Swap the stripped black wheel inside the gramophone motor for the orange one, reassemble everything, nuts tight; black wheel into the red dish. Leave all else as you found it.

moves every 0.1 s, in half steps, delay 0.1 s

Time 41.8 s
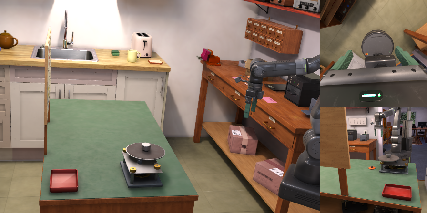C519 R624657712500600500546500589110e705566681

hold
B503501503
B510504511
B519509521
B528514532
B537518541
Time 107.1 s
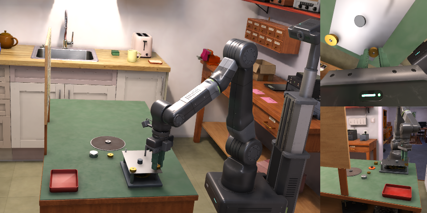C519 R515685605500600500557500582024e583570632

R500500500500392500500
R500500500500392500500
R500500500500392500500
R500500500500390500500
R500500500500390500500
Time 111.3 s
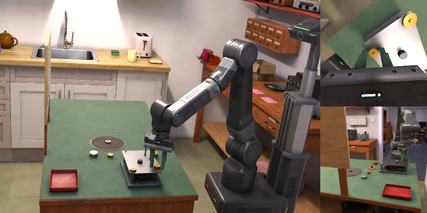C519 R515685605500600500407500537033e583570632

R500498500500608500500
R502498501500608500500
R502498501500608500500
R502500501500608500500
R502500501500608500500
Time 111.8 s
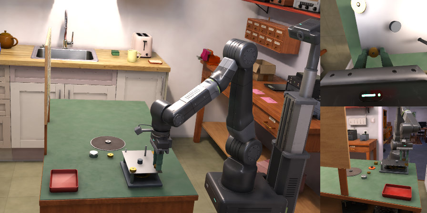C519 R515685605500600500484500599033e583570632

R502500501500608500500
R500498500500608500500
R500498500500608500500
R502500501500608500500
R502500501499608502500
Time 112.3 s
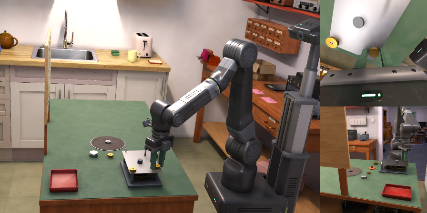C519 R515685605500600500577500564033e583570632

R502500501499610502500
R502498501500610500500
R502498501500608500500
R502500501500608500500
R502500501500600500500
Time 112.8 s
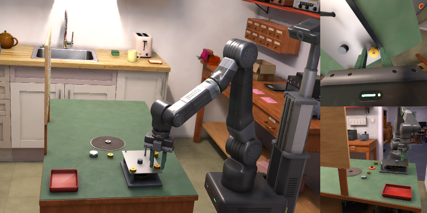C519 R515685605500600500594500465033e583570632

R500498500500562500500
hold
R502500501
R502500501500500500477
hold
hold
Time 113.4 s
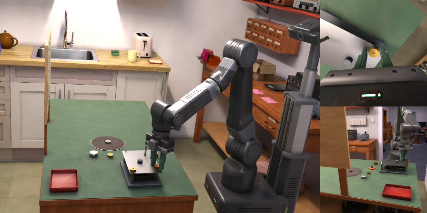C519 R515685605500600500574500433033e583570632

hold
hold
hold
R502500501500492500500
R502500501500454500500
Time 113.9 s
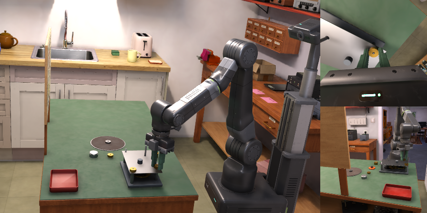C519 R515685605500600500575500433024e583570632

R502500501500412500500
R502498501500396500500
R502498501500392500500
R502498501500392500500
R500498503500392500500
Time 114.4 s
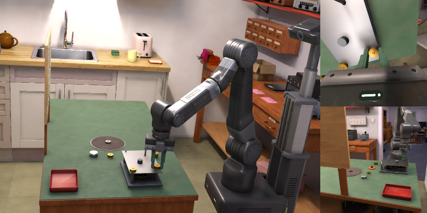C519 R515685604500600500599500513024e583570632

R500498503500392500500
R500498503500392500500
R499498502500392500500
R499498502500392500500
R499498502500392500500
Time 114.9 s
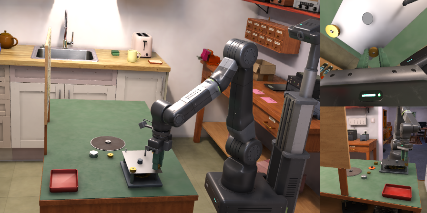C519 R515685605500600500539500592024e583570632

R499498502500390500500
R500498500500390500500
R500498500500392500500
R500498500500392500500
R500498500500392500500
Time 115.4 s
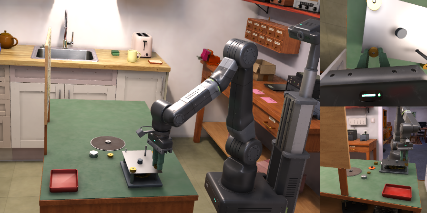C519 R515685605500600500440500580024e583570632

R500498500500392500500
R500498500500392500500
R500498500500392500500
R500498500500392500500
R500498500500392500500
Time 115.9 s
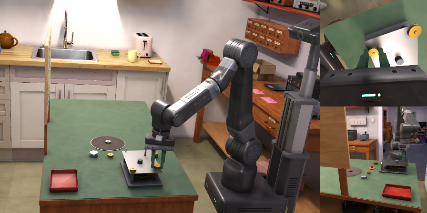C519 R515685605500600500401500490024e583570632

R500498500500392500500
R500498500500392500500
R502498501500392500500
R502498501500392500500
R502498501500390500500
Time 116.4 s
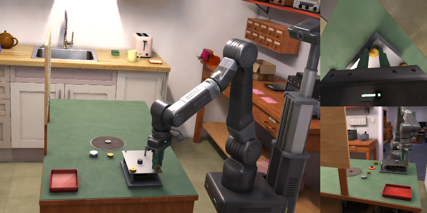C519 R515685605500600500458500409024e583570632

R502498501500390500500
R502500501500400500500
R502500501500438500500
hold
hold
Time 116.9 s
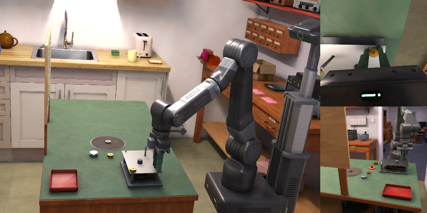C519 R515685605500600500536500407024e583570632

R502500501500500500500
R502500501500500500510
R502500501500500500509
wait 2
R502498501500508500500
R502498501500546500500
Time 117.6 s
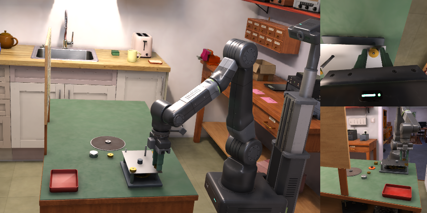C519 R515685605500600500536500407033e583570632

R500498500500586500500
R500500500500604500500
R502500501500608500500
R502498501500608500500
R502498501502608501500
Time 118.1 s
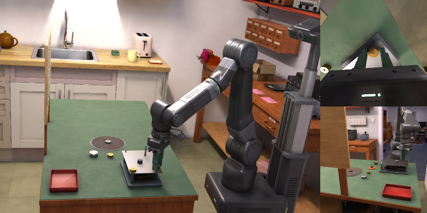C519 R515685605500600500453500412033e583570632

R502500501502608501500
R502500501500608500500
R502498501500608500500
R502498501500610500500
R502500501500608500500
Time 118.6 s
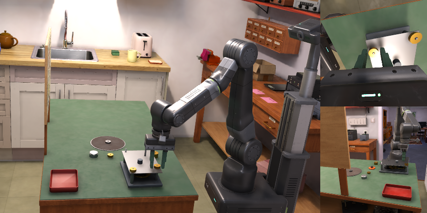C519 R515685605500600501400500496033e583570632

R500500500500608500500
R500500500500608500500
R502498501500608500500
R502498501500608500500
R502500501499608502500
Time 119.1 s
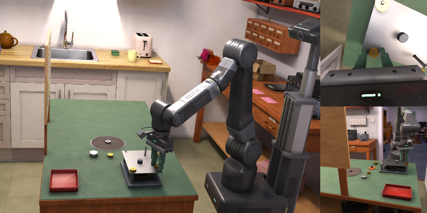C519 R515685605501600500446500584033e583570632

R502500501499608502500
R502498501500608500500
R500498500500608500500
R500500500500608500500
R502500501500608500500
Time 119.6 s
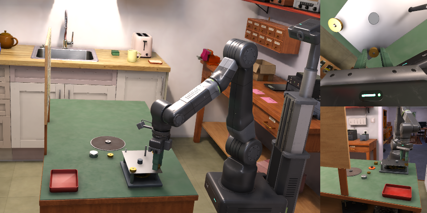C519 R515685604500600500545500589033e583570632

R502500501500608500500
R502498501500608500500
R502498501499608502500
R502498501499608502500
R502500501500608500500
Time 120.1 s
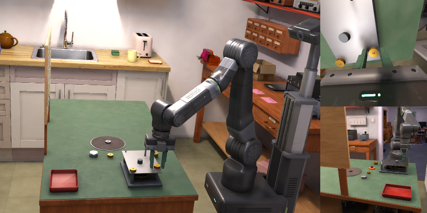C519 R515685605500600500600500506033e584570632

R500500500500608500500
R500500500500602500500
R502498501500562500500
R502498501500520500500
hold
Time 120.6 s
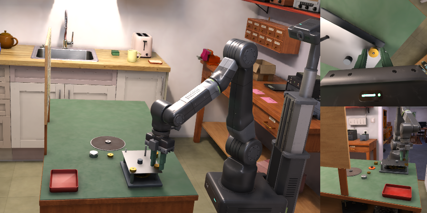C519 R515685605500600500574500433033e583570632

R502500501500500500477
hold
hold
hold
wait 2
R502498501500492500500
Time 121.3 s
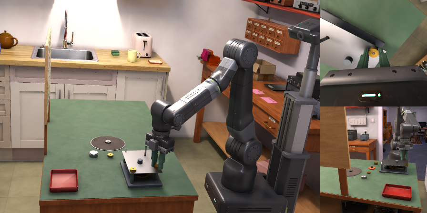C519 R515685605500600500574500433024e583570632

R502498501500454500500
R502498501500414500500
R500498500500396500500
R500498500500392500500
R500498500500392500500
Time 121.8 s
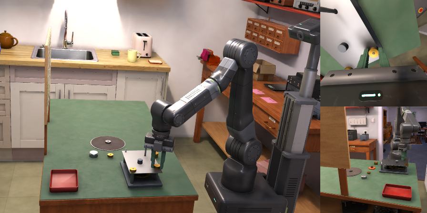C519 R515685605500600500600500492024e583570632

R502498501500392500500
R502496501500392500500
R502496501500392500500
R502496501500392500500
R502496501500392500500
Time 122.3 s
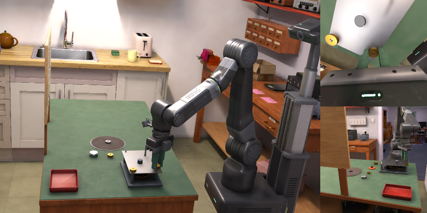C519 R515685605500600500558500582024e584570632

R502496501500390500500
R502496501500390500500
R502496501500392500500
R502496501500392500500
R502496501500392500500
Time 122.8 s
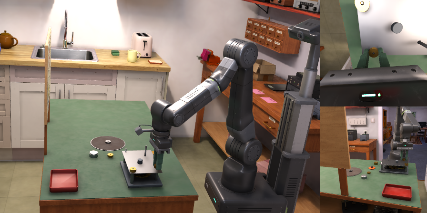C519 R515685605500600500458500591024e584570632

R502494501500392500500
R502494501500392500500
R502494501500392500500
R502494501500392500500
R502494501500392500500
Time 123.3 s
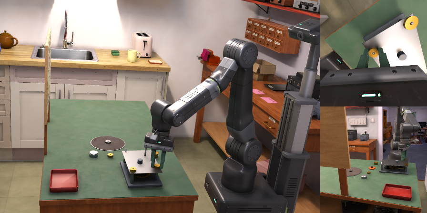C519 R515685605500600500401500510024e584570632

R502494501500392500500
R502494501500392500500
R502494501500390500500
R502492501500390500500
R502492501500392500500
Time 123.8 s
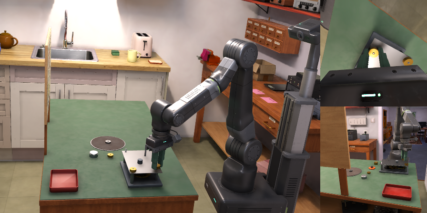C519 R515685605500600500441500419024e583570632

R502492501500392500500
R502492501500392500500
R502492501500400500500
R502492501500438500500
R502492501500478500500
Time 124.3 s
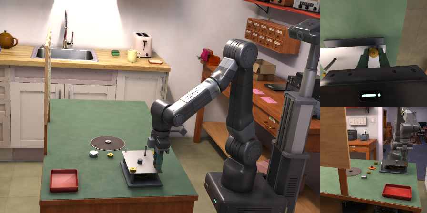C519 R515685605500600500533500405024e584570632

hold
hold
R502498501
hold
hold
hold
R502498501500500500510
R502498501500500500509
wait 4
